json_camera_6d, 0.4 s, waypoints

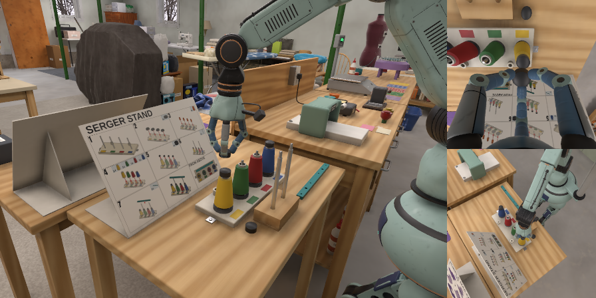R 5 1 748, -6 91 40, -90 12 -41, 25, tips 0 -21 146, 18 11 146, -18 11 146. Camera 505, 5 -91 -41
{"arm": {"position": [0.005, 0.001, 0.748], "rotation": [0.421, 0.389, -0.820, -0.905, 0.116, -0.410], "gripper": 0.025, "thumb": [0.000, -0.021, 0.146], "index": [0.018, 0.011, 0.146], "middle": [-0.018, 0.011, 0.146]}}

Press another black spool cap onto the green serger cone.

{"arm": {"position": [0.053, -0.012, 0.806], "rotation": [0.421, 0.389, -0.820, -0.905, 0.122, -0.407], "gripper": 0.010, "thumb": [0.000, -0.001, 0.136], "index": [-0.007, -0.005, 0.130], "middle": [0.007, -0.004, 0.130]}}
